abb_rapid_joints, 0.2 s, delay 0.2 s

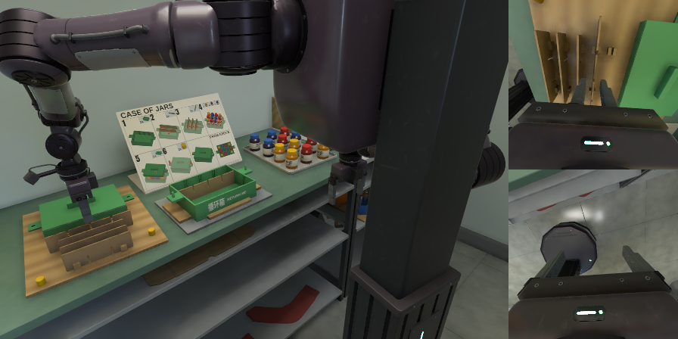R joints -32 -3 6 117 -5 -85 -2, 285 -245 805, 0 0 -100, 0 -100 0, 110. L joints 90 63 -124 70 -57 11 16, 471 507 885, 0 0 -100, 99 10 0, 25. Torso joints 827. Base. Camera -378 443 1349, 80 -42 -43, -48 -88 -4
T_ROB_R: MoveAbsJ [-32.0,-3.1,5.8,117.4,-4.7,-85.2,-1.9], vmax, fine, tool0;
T_ROB_R: g_MoveTo 110.0;
T_ROB_L: MoveAbsJ [90.0,63.1,-124.3,70.2,-57.1,10.7,16.3], vmax, fine, tool0;
T_ROB_L: g_MoveTo 25.2;
Set_torso [827.5];
Set_base [0.0,0.0,0.0];

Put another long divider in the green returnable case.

T_ROB_R: MoveAbsJ [-32.0,-3.2,5.8,117.4,-4.7,-85.2,-1.9], vmax, fine, tool0;
T_ROB_L: MoveAbsJ [84.3,59.9,-124.0,65.8,-52.6,12.0,16.8], vmax, fine, tool0;
T_ROB_L: g_MoveTo 0.2;
